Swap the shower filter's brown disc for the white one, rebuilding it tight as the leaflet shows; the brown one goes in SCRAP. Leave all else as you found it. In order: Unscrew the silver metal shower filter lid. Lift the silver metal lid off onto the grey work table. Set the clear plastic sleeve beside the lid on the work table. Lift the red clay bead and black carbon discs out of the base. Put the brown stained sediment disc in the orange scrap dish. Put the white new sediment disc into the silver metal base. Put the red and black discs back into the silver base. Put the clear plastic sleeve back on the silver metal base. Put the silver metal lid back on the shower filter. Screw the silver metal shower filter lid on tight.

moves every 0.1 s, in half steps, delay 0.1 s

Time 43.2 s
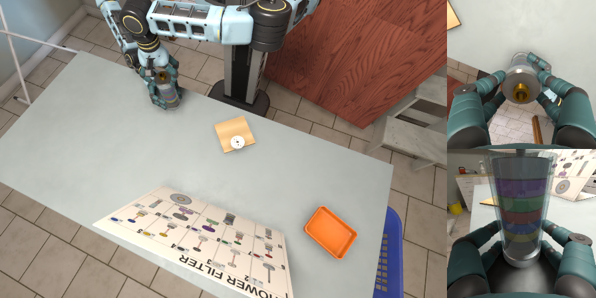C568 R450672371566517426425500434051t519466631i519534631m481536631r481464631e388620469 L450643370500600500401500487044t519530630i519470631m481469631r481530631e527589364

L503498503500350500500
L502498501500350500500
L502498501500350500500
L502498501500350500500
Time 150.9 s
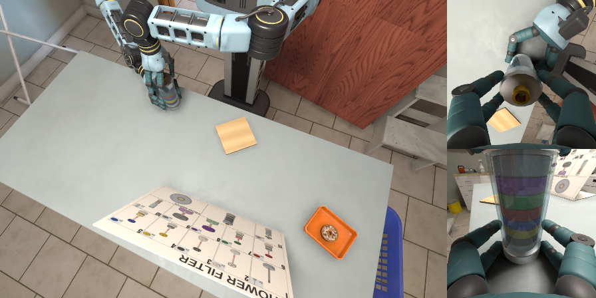C568 R449673371565518426425500433057t519464631i519537630m481537630r481463630e388620470 L450646370501600499521501598048t520531630i519467631m481468631r481532631e526594363

Rt500488500i500511500m500512500r500489500 Lt499514500i500488500m500488500r500513500
Rt500492500i500508500m500508500r500493500 Lt499509500i500492500m500488500r500510500
Rm500503500 Lm500494500r500505500
Ri500500501 Lm500499500r500501500
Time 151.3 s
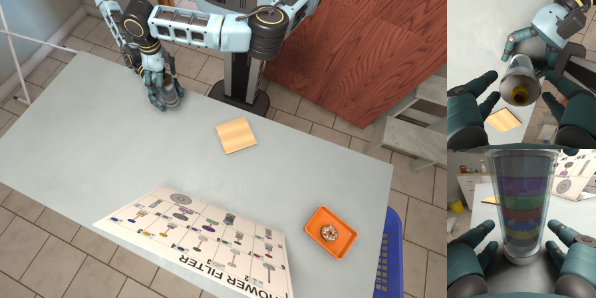C568 R449673371566517427426499433077t519453631i519546631m481547630r481454631e388619469 L450645370500600499522501598069t519543631i519457631m481456631r481543631e526594363

Lm500502500
R498498508 L504494501
R490496516m500499501 L504484501
R474492537 L504464501
R454488558 L504440501
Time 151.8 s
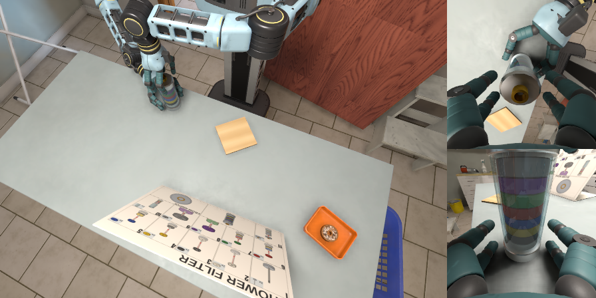C568 R448672372566518427426499432076t519453631i519546632m481547631r481454631e388619470 L450644370500600499522501598069t519543631i519457631m481457631r481543631e526594363

R439474575 L514426504
R433456582 L530422506
R442448572 L551432509
R457452555 L572446511
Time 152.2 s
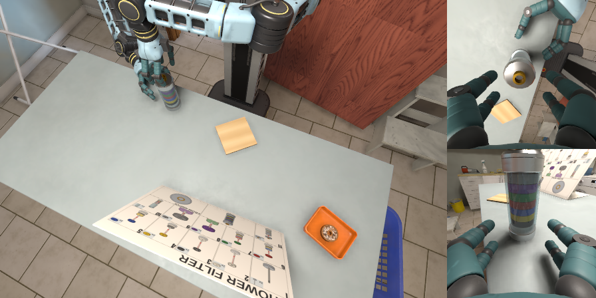C568 R438668383566518427426499433076t519453631i519546632m481546631r481454631e388613480 L452634371500600499522501598069t519543631i519457631m481457631r481543631e527589363

R474464535 L576462510
L566474509
L546484506
R499496504 L526492505
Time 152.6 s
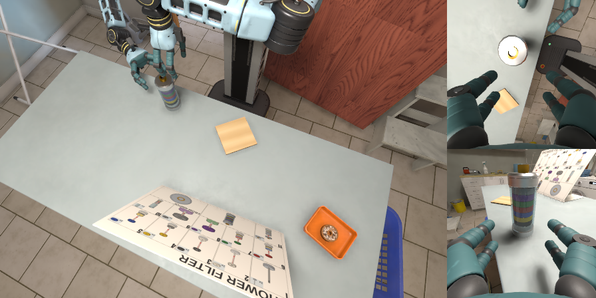C568 R434663389566518427426499433076t519453631i519546632m481546631r481454631e389608490 L463627372500600499522501598069t519543631i519457631m481457631r481543631e536586360

hold
hold
hold
hold
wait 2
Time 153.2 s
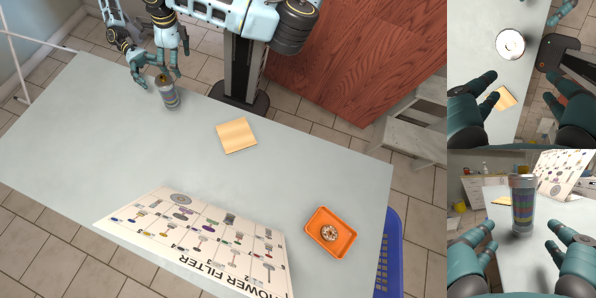C568 R434663389566517427426499432076t519453631i519546632m481546631r481454631e390607490 L464627372501600499522501598069t519543631i519457631m481457631r481543631e538586359

R500498500 L502500501
hold
hold
hold
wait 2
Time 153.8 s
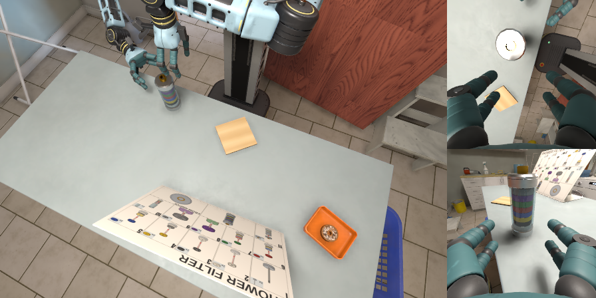C568 R433663389566517427426499432076t519453631i519546632m481546631r481454631e390607490 L464627372501600499522501598069t519543631i519457631m481457631r481543631e538586359

hold
hold
hold
hold
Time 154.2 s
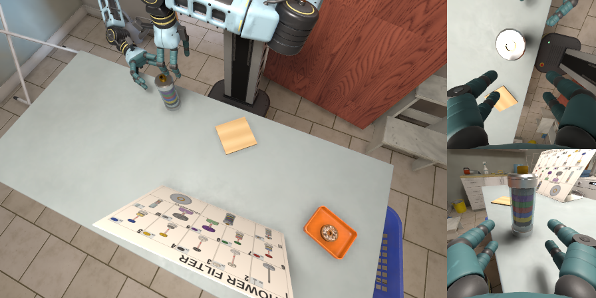C568 R433663389566517427426499432076t519453631i519546632m481546631r481454631e390607490 L464627372501600499522501598069t519543631i519457631m481457631r481543631e538586359

done
